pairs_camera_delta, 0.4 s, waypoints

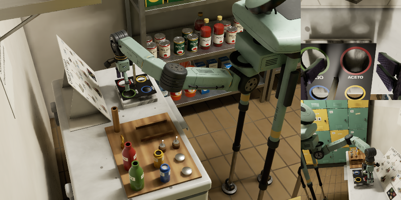R -127 -85 1850, 5 77 64, -30 -60 74, 106. Camera 1181, -4 -77 -64

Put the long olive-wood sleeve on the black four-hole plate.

position x=-3 y=-13 z=-74 rotation rx=-1.8 ry=-3.7 rz=+4.7 grip=-49
